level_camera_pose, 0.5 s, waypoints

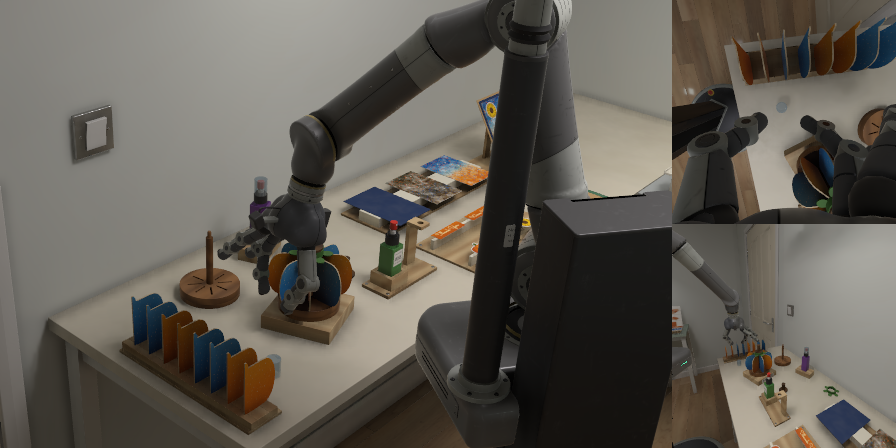R -55 878 1423, -22 97 -13, -63 -4 78, 44, tips 0 -35 175, 30 125 157, 0 33 178, -30 125 157. Base. Camera 1050, 2 46 89, 100 -5 0
R486719606478597487437496578044t500500500i500500500m500500500r500500500 B500500500

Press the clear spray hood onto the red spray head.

R486745606477596486437496578045i500499500r500499500
